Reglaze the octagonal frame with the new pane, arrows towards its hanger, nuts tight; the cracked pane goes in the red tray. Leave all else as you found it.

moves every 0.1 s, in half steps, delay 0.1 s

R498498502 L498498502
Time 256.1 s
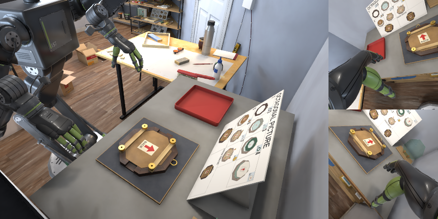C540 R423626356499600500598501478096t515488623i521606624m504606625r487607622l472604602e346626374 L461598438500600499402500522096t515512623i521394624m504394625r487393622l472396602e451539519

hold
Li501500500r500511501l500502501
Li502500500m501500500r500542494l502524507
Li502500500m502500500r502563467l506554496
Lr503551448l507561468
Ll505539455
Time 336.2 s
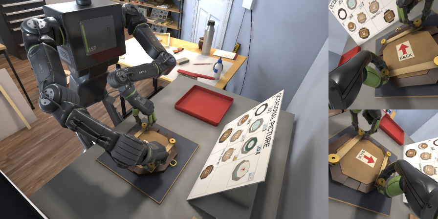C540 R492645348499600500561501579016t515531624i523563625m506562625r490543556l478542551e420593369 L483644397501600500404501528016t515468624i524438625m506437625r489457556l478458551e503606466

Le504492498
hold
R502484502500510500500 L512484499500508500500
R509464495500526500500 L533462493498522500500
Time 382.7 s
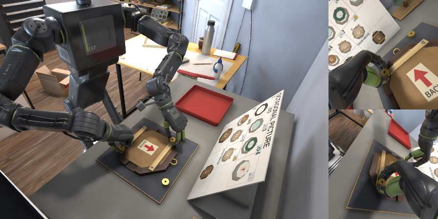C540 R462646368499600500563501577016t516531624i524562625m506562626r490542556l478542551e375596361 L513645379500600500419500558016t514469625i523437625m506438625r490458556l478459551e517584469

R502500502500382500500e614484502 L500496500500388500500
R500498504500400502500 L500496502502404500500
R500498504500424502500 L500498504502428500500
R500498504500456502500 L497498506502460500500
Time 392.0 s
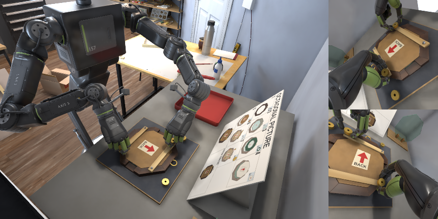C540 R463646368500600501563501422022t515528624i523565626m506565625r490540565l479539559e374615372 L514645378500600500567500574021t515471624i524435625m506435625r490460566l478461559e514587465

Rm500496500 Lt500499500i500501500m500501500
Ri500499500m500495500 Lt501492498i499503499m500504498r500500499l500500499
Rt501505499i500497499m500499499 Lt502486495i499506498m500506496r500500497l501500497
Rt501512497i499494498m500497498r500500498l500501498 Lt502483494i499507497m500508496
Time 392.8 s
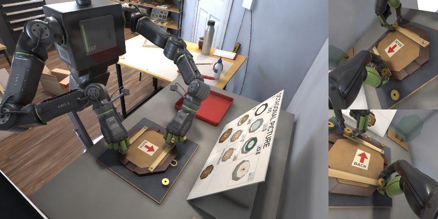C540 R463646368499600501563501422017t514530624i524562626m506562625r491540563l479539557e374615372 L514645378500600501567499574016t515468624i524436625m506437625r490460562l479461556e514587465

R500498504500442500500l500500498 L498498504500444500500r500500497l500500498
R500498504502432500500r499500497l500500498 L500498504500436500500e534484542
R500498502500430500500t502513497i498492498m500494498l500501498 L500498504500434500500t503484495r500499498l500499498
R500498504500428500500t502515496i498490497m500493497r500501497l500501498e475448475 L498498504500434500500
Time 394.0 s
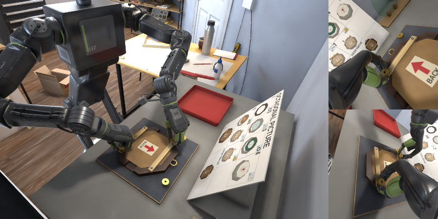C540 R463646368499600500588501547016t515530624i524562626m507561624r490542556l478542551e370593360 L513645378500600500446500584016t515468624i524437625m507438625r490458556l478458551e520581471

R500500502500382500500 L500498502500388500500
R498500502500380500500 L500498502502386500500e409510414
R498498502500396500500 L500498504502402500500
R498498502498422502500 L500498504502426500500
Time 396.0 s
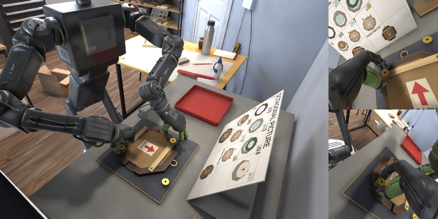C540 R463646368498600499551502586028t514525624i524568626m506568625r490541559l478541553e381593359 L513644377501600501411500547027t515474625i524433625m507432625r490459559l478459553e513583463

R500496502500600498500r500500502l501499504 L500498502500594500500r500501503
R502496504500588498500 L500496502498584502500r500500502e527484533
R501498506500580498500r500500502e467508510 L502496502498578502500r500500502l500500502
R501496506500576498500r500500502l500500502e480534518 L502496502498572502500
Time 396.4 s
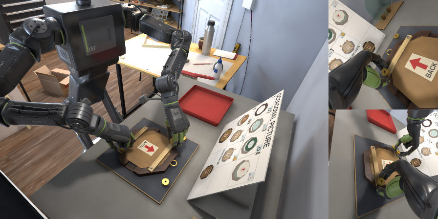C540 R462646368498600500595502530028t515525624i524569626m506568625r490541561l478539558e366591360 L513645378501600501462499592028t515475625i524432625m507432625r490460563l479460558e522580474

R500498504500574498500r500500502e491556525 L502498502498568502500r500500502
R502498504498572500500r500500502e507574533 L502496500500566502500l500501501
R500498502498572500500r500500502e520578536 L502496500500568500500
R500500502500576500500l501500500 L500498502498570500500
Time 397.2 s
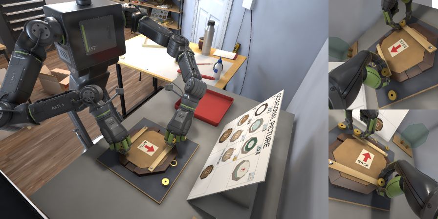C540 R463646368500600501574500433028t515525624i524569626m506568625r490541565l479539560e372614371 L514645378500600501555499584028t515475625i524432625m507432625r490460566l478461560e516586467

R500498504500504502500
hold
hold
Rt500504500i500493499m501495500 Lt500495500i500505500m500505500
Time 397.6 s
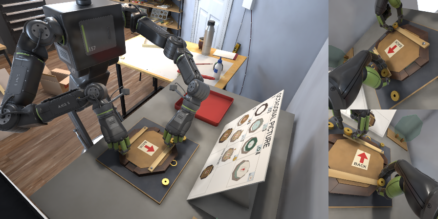C540 R463646368500600500563500422028t515525624i524569626m506568625r490540566l479539560e374615372 L513645378500600501567499574028t515475625i524432625m507432625r490460566l478461560e514586465

Lt500494500
Rt500504500i500494500m500495500 Li500505500m500505500
Rt500504500i500495500m500495500 Lt500495500i500505500
Rt500499500i500495500m500499500 Lt500500499i500505500m499500500
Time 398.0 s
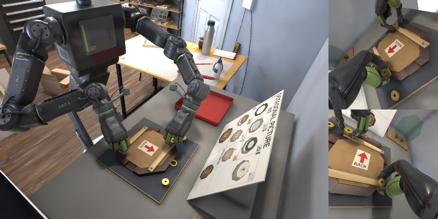C540 R463646368499600500563501422020t515528624i524563625m507564625r490540566l479539560e374615372 L513645378500600501567499574020t515471625i524436625m507436626r490460566l478461560e514586465

Rt500502499i499498499m500498499 Lt500496499i500501499m499502499
Rt500509497i499496498m499495497r500500498l500500499 Lt501489497i499504498m500506498r500500498l501499498
Rt501516496i498494498m499493497r500500497l500500497 Lt501486496i499505498m500507497r500500497
Rt501512497i499495498m500494498l501500497 L500498504498498500500l501499497
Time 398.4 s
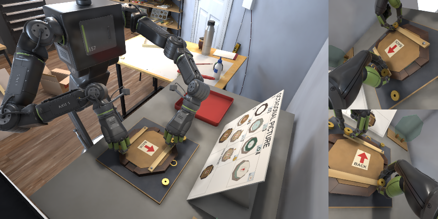C540 R463646368499600500563501422017t515530624i524561625m506563625r490540565l479539559e374615372 L513645378500600501567499574017t516470624i524437625m506437625r490460565l479461559e514586465

R498498502500492500500r500500497 L500498504500476500500i499506498r500500497
R498500502500484500500i499494498r500500497l501501498 L500498504500452500500r500500497l500500498
R498498502500482500500t500512497m500493497l500500498 L500498504500438500500t500487496l500500498e535482544
R498498502500480500500t500513496i499493498m499493497r500500497l500500498 L500498504498434500500m500507497r500500497l500500498
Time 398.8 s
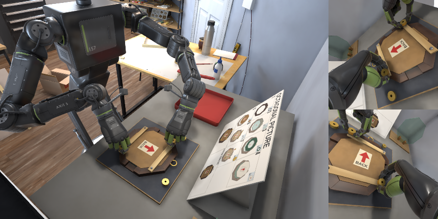C540 R463646368499600500569501427017t516530624i524561625m507563625r490540561l479540556e373614372 L513645378501600501548499588017t515469624i524438625m506437625r491460561l479460556e518586470

R500498502500480500500t500515495i499491497m499492496l500500498 L500498504498434500500t501485496i499507498m500509497l500499498
R498498502500480500500m499492497r500501497l500501498 L498498504500434502500t502484495i498508498r500500497l500499498e510494515
R498498502500480500500t499514496l500501498 L498498504500432502500l500499498e499526508
R500498502500480500500r500501498l500501498 L498498502500432502500m499510496r499499498l500499498e490544503
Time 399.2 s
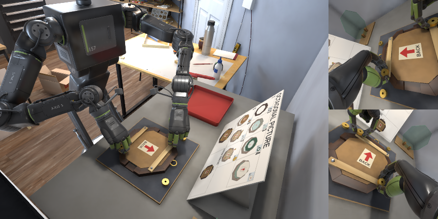C540 R463646368499600501579501438016t517531624i525561625m506563625r490540558l478540553e370612370 L513645378501600501501499600016t515469624i524438625m507436625r491460558l479459553e523581476

R500498502500476500500 L500498502500422500500l500499498e479550490
R498498502500470500500 L500498502500406500500
R498498502500472498500t499515495r500501499l500501499 L500498502500410500500r500498499
R498498502500480498500 L500496502500432498500
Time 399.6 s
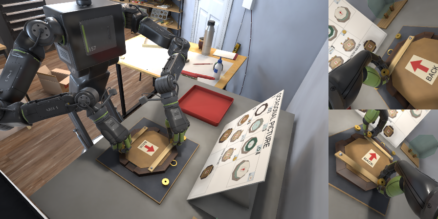C540 R463646368499600501589501454016t516531624i524561625m506562625r490541557l478541551e367609369 L513645378500600500443500582016t515469624i523438625m506437625r490459557l478458551e519590474

R498498502500488500500 L500496502500458498500
Ri498492498r499502499 L500498504500482500500
R500498502
hold
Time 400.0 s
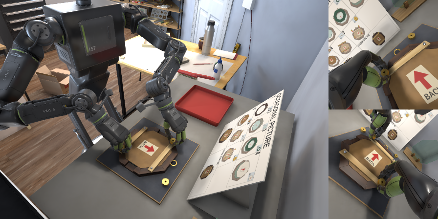C540 R463646368499600501592501461016t516531624i524561625m506563625r490543556l478542551e365607368 L513645377500600500424501565016t515469624i523438625m506437625r490458556l478458551e515592469

Rt499514496 Lt501484495m500508496
Rt499507499i499496499m500496499 Lt500492498i500504499m500504499
Rt500499500i500501500m500501500 Lt500501500i500499500m500499500
R500498502498508500500t500498500i500502500m500502500 L500496502500506500500t500502500i500497500m500498500
R500498502498516500500t500496500i500504500m500504500 L500496502500516500500t500504500i499496500m500496500
R500496502500522500500i500504500m500504500 L500496504500542500500t500504500i500496500m500496500
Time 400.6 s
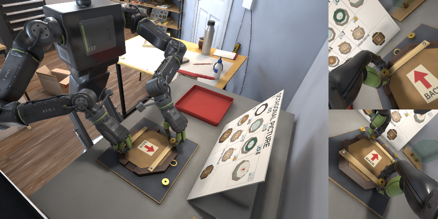C540 R463646368500600500591501459019t516529624i524562626m506564625r489543555l478542551e365608368 L513645378500600500425500566020t515471624i524436626m506435625r490458556l478458551e515591469

R500494502500524500500 L500494504500574500500
R500494504500524500500i500503500r500500503l501499503 L502494504500588500500i500498500r500500503l501502502e530480535
R501494506500522500500r500498505l500499503 L502494502498586500500i500499500r500501504l501503503e524472523
R500496504500522500500t499499500r500497507l501498506 L500494502498580502500r500503504l501502506
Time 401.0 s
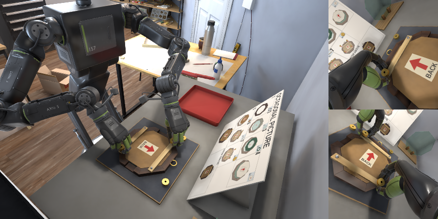C540 R463645368500600501583500444026t516526624i524567626m506568625r489543556l478542551e368610370 L513645378501600501462499593027t515474624i523432626m506432625r490458557l478459551e520589475

R500498502500520500500r500499504l500499503 L500496502498576502500r500501505l500501505
R500498502500520502500r500500502l500500503 L500496502498574500500r500501505
R500498502500520502500m501500500r500500502l500500502 L500498502500574500500r500500504l500500502
R500500502498520500500 L500500502500576500500l500500502
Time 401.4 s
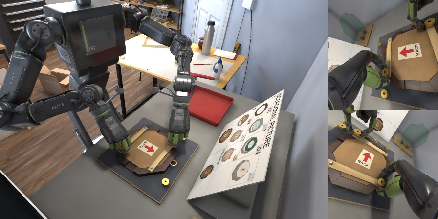C540 R463645368499600501573501432027t515525624i524568626m506568625r490541562l478540556e371613371 L513644378501600501518499598028t515475624i523432626m506432625r490460563l479461557e521588476

R500502502498520500500r500500502 L500502502500578500500r500500502
R500502504500514500500r500500502l501500501 L498502504498560500500r500500501
R500498502500506500500 L498498504498528500500
L500498504
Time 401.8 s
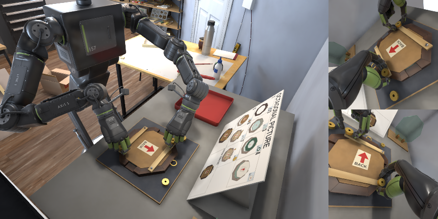C540 R463646368500600501564501423028t515525624i524568626m507568625r490541565l478540558e374615372 L513645378500600501565499576028t515475624i523432626m506432625r490460566l478461559e514589466

R500496504r500499501l500499501
R500498504t500501500i499498500m500498500 Lt500499500i500502500m500502500
Rt500505500i499494500m500495500 Lt500495500i500505500m500505500
Ri500494500m500495500 Li500505500m500505500
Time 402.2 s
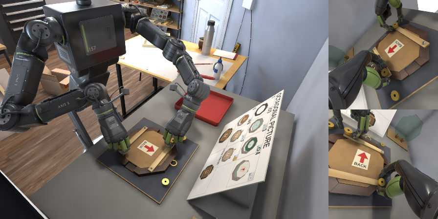C540 R463646368500600500563501422027t515526624i524568626m507568625r490540566l478539559e374616372 L513645378500600501567499574028t515475624i523432626m506432625r490460566l478461559e513589465

Rt500504500i500494500m500494500 Lt500495500i500506500m500505500
Rt500499500i500499500m500494500 Lt500501500i500506500m500506500
Rt500503499i499497499m500498499 Lt500497499i500502499m500502499
Rt501510497i499494498m499496497r500501498l501501498 Lt501489497i499504498m500504498r500500498l501500498
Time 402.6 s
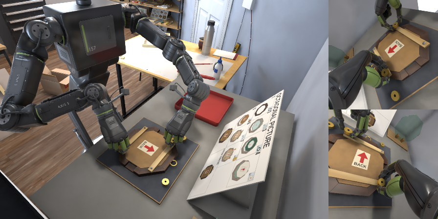C540 R463646368500600500563500422019t515528625i524563626m507562626r490540566l478539560e374615372 L513645378500600501567499574019t515471625i524437626m506437626r490460566l478461559e513589465

Rt501517495i499491497m499494496r500500497 Lt501482494i499506497m500506496r500500497
Rt501515496l501501497 Lt501482495i499508498m499507497r500500497l501499497
R500496504500482500500r500500497 L500496504500482500500i499509497m499508496r500500497
R500496504500454500500t502514496r500500497l501500498 L500496504500456500500r500500497l501500498
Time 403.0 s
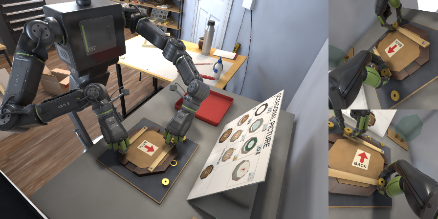C540 R463646368499600500563501422017t515530624i524562626m506562625r490540564l479540557e374616372 L513645378500600501567499574017t516469624i524438625m506437625r490460563l479461557e513589465

R498496504500432500500t502515496m500494498r500500497l500500498 L499496506500436500500r500500497l500500498e537498548
R498496502500424500500t502516495i498491497r500500497l500500498 L497494506500428500500m500508497r500500497l500500498
R500496502500424500500i498490497m500493498l500500498e469444472 L497496506498428500500
R500496502500422498500m500493497r500501497l500501498e482426464 L498494504498426502500t504485495r500499497l500499498e508510521
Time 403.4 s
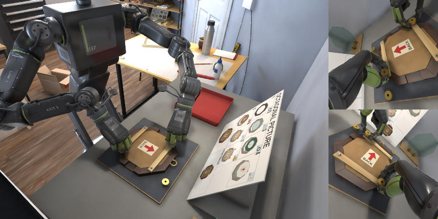C540 R463646368499600500590501456017t515531624i524563626m506562625r490540560l479540555e366608369 L513645378501600502532498595016t514468624i524438625m506438625r490460560l479460554e520588474

R500496502500418498500l500501498e494420461 L498494502500424502500
R500496502500418500500e510432467 L498496502500422502500
R498496502502418500500r500501498l500501498 L498494500498420500500r499499499l500499498
R498496500502416500500 L498494502498418500500
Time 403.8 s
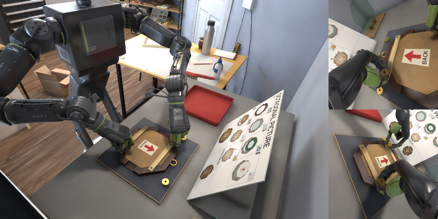C540 R463646368499600500599501514016t515530624i524562626m507561625r490541558l478541552e364593362 L513645378500600501477499597016t514469624i524438625m506438625r490459557l479459552e521590477

R500496502500410500500 L500494502500414500500
R500496502500400500500r500502499 L500494502502406500500r500499499
R502496504500386500500 L500496502502394500500
R502496502500380500500e612498502 L500500504502388500500e427488414
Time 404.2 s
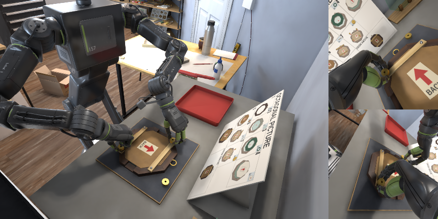C540 R462646368499600500569501572016t515531624i524562626m507561625r490542556l478542551e375594360 L513644378500600500423500564016t515469624i524438625m506438625r490458557l478458551e515592469

R500496502500382500500 L498500504502388500500e416468406
R500496502500406500500 L499498506502408498500
R500498504500432502500 L497498506502436500500e434474443
R500496504498462502500 L497498506502464500500
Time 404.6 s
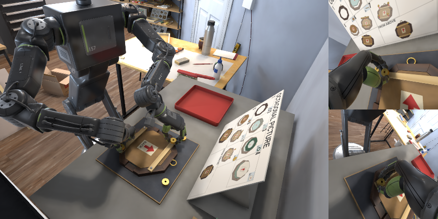C540 R463646368500600501496499600016t515531624i524562626m507561625r490543556l478542551e396593361 L513644377500600499400500494016t516469624i524438625m506438625r490458556l478458551e499589453

R500492502 L497494506t502487496m500505498r500499499
Lt502490497i498507498m500504499
hold
hold
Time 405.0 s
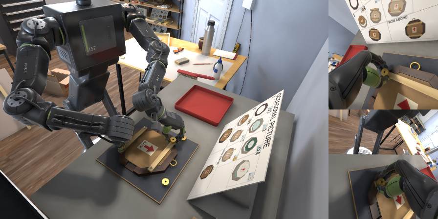C540 R463645368499600500479499598016t515530624i524562626m507561625r490543556l478542551e401592361 L513644378501600500402501478016t516469624i524438625m506438625r490457556l478458551e494586449

R507476493498514500500 L504476502500506500500t501489497
R516456480498532500500 L508460499500516500500
R532464461500560500500 L519466496500534500500
R544488448500580500500 L527484493500550500500
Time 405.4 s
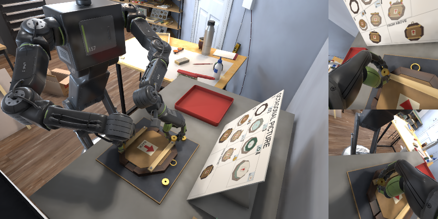C540 R464641365499600500490500599016t515530624i524562626m507561625r490543556l478542551e400590360 L514640377501600500401501483016t516469624i524438625m506438625r490457555l478458551e497584450

R549500439500592500500e490496497 L535496492500560500500t501488497i498508498e552492538
R549502437500594500500 L538498488500566500500m501505498e550492542
R549500437498594498500 L536500488500566500500t501487496i498509497m501506497e544496543
R549500437498594498500 L533504490498566502500t502485495m500507497e538502536
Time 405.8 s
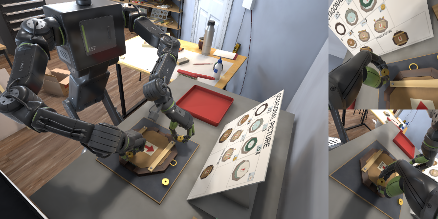C540 R474640353498600501551500586016t515530624i524562626m507561625r490543556l478542551e398589360 L521638375501600501403501525016t516469624i524438626m506438625r490457555l478458551e507583457

R549500437498596500500 L533516491498562502500t502484495i498510497e529510531
R547506441498592500500 L529530493498552500500t502483495i498509497e516518522
R537530452498574498500 L519544496498532500500e501522508
R526556467498550498500 L506550501
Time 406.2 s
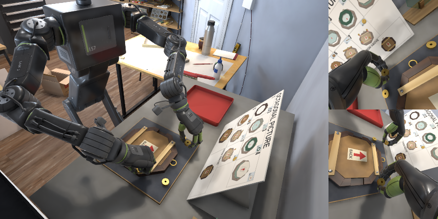C540 R485641339498600501594502534016t515530624i524562626m507561625r490543556l478542551e396589359 L528642372500600501423500564016t516469624i523438625m506438625r490457555l478458551e514584465

R512564485498526500500 L500544502
R504552498 L498530502t501489497i499507498m501504499
R500528504 L498514504500500500500
hold
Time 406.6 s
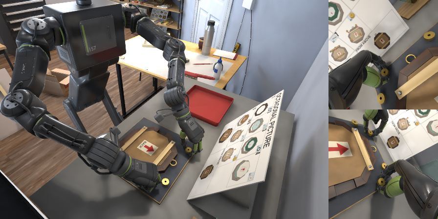C540 R488652334498600501599502511016t515530624i524562626m507561625r490543556l478542551e398594361 L529651371500600500427500568016t516469624i523438625m506438625r490457555l478458551e512589465

Lm500505498
R500498504498500500500
hold
hold
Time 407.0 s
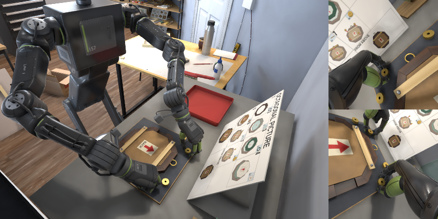C540 R488654334499600500599501511016t515530624i524562626m507561625r490543556l478542551e398594361 L529652371500600501427500568017t516469624i524438625m506438625r490457555l478458551e512589465

Rt501512497i499492498m500496499 L500498504t501492498i499505499m500504499
Rt500504499i500497499m500498499 Lt500497499i500502499m500501499
Rt500499500i500501500m500501500 Lt500501500i500499500m500499500
Rt500497500i500503500m500503500 Lt500503500i500497500m500497500
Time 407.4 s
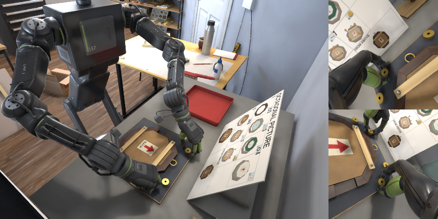C540 R488654334499600500599501511018t515529624i524562626m507562625r490543556l478542551e398594361 L529652371500600501427500568018t515470624i524437626m506437625r490457555l478458551e512589465

Rt500495500i499505500m500505500 Lt500505500i499495500m500495500
Rt500493500i499509500m500509500r500498504l500498504 Lt500508500i500492500m500492500r500502504l500501504
Rt500496500i500506500m500507500l500499503 Lt500505500i500494500m500494500r500501503l500501503
Rm500504500r500498507l501498506 Lt500502500i500497500m500497500r500502507l501502506
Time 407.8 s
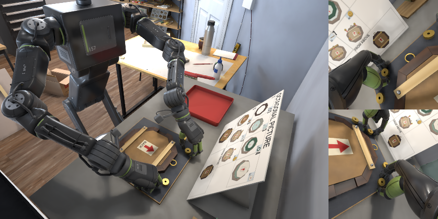C540 R488654334499600500599501511031t515523624i523570626m507569625r490542558l478541553e398594361 L529652371500600501427500568031t515477624i524430626m506430625r490458558l478459553e512589465

Rr500500504l501500503 Lr500501504l500501503
Rr500500504l500500503
R500492504l500500502 L500492502r500500502l500500502
R500472504r500500502 L500472502r500500502
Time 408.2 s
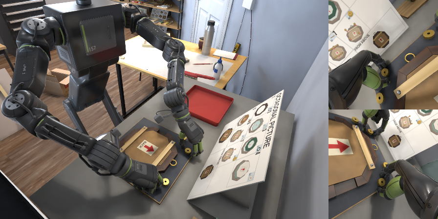C540 R488654334499600500599501511033t515523624i524571626m507571625r490541563l478540557e398594361 L529652371500600501427500568033t515477624i523429626m506429625r490459562l478461556e512589465

R500448502r500500502 L500450504r500500502
R498434502l500500501 L500434504r500500502l501500502
R498434504r500499501 L500436504r500500502
R500456504 L500456504
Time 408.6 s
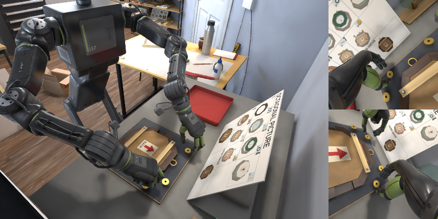C540 R488644334499600500599501511033t515523624i524571626m507571625r490541566l478540559e397591360 L529642371500600500427500568033t515477624i523429626m506429625r490460565l479461559e514585465

hold
Rl501499501
L500498502
hold
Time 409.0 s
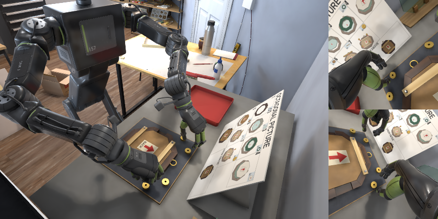C540 R488640334499600500599501511033t515523624i524571626m507571625r490540566l479539560e396589359 L529639371500600501427500568033t515477624i523429626m506429625r490459566l479461560e515583466

Lt500504501i500495501m499504498
Lt499514502i497484502m499517487
Lt500526501i496473500m499526469
Lt500529498i495472497m500522460
Lt500521496i494482496m501510468
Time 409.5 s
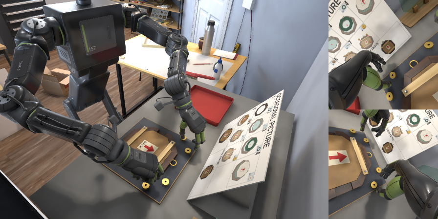C540 R488640334499600500599501511033t515523624i524571626m507571625r490540566l479539560e396589359 L529639371500600501427500568041t515486626i522418628m506441617r490459566l479461560e515583466

Lt500511497m501502480
hold
hold
Lm500500498
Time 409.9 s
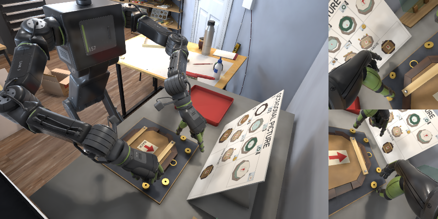C540 R488640334499600500599501511033t515523624i524571626m507571625r490540566l479539560e396589359 L529639371500600501427500568071t515512623i515395624m506457576r490459566l479461560e515583466

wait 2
Rt500497501i499504501m499497499
Rt500487502i497515502m498484488
Rt500475501i496526500m499476472
Rt501471498i495528497m500477456
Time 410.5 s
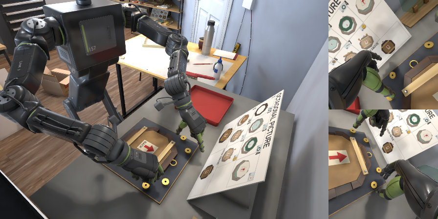C540 R488640334499600500599501511037t515519625i523577627m506566622r490540566l479539560e396589359 L529639371500600501427500568072t515513623i515395624m506457574r490459566l479461560e515583466

Rt501477497i494519496m501490465
Rm501497483
Rt500495499m500499494
Rm500499496
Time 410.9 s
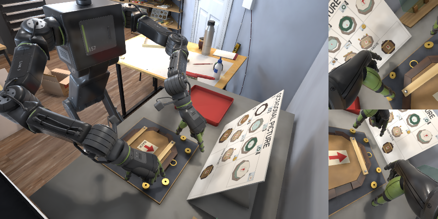C540 R488640334499600500599501511071t515489623i516605624m506544578r490540566l479539560e396589359 L529639371500600501427500568072t515513623i515395624m506457574r490459566l479461560e515583466

hold
hold
R488498537500516500500t500507502i500488502 L480498498500496500500t500488502i500512502e491494489
R474498576500530500500t500512502i500483498 L459498490500492500500t500483500i500518498
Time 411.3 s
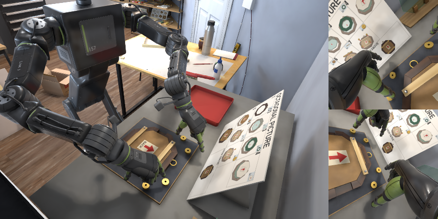C540 R488640334499600500599501511071t515488623i515605624m506543574r490540566l479539560e396589359 L529639371500600501427500568072t515513623i515395624m506457574r490459566l479461560e515583466

R461498602500540500500t500514501i500484496e430512496 L439496483500490500500t500485498i500516496
R460496614500546498500t500511498i500487486e443520504 L431498483500488500500t500489493i500513486
R461498622500550500500t500508494i501489485 L427500482500486500500t501489485i501511485
R460500626502550500500t500510487i501490488 L430502480500484500500t501490486i501510489
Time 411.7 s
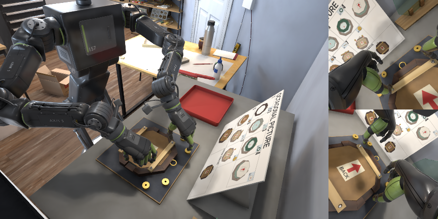C540 R481640353499600500599501484046t516503625i515584619m506543574r490540566l479539560e382591359 L517639368500600501422500563043t515494621i515416619m506457574r490459566l479461560e510582460

R463504621502550500500t500511484i501490495 L441516484498488500500t501489489i501510495
R464512611500546500500t500511487i500494499 L457530489498492500500t501490496i501505499
R476530576500530500500t501511493i501495500 L476534495t500497498i500501499r500500499l500500499
R490546539500514502500t501508498i500499500 L490530499500498500500t500498499i500503500r500501500l500501500
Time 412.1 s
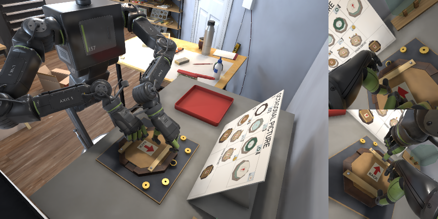C540 R473641378500600500587500450026t516516608i517571607m506543574r490540566l479539560e381598361 L505642364500600500417500556023t517480607i517429608m506457574r490459566l479461560e502585453

R497536514t500501500i501496499m500500499l500500499 L500518502t500499500
R500512504500502502500i500499500m500501500l500501500 Lt500497500r500500501
Rt500501500 Lt500498500i500501500l500499500
Rt500501499i500500501 Lt501496499i501504499m500500499r500499499l500499499
